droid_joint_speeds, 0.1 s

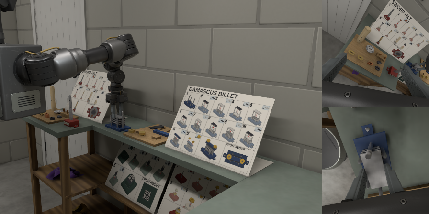R joints 103 15 -117 86 -68 14 -97, 573 -157 893, 0 -1 -100, 98 -21 1, 35. L joints 34 146 -40 144 -5 12 -32, 350 427 1175, 73 -23 -64, 2 -93 36, 110. Torso joints 697. Base. Camera -618 -1226 1306, 81 54 -23, 56 -83 1

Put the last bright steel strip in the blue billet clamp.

[0.00, 0.00, 0.00, 0.00, 0.00, 0.00, 0.00, 0.77, 0.00, 0.00, -0.01, 0.00, 0.00, 0.00, -0.01, 0.00, 0.000, 0.000, 0.000, 0.00]
